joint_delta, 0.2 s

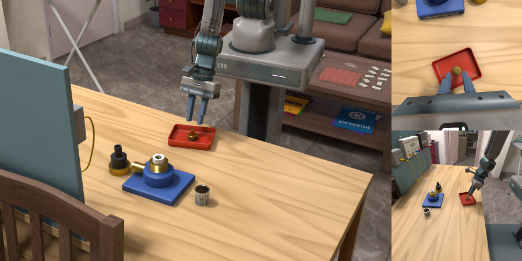R joints -1 35 -7 137 -18 -11 19, 466 -39 68, 33 -3 -94, -9 -100 1, 27. Torso joints 557. Base. Camera 1674 485 787, -80 -34 -50, -40 92 1

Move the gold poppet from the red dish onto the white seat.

R499510499496501494499500 B500500500
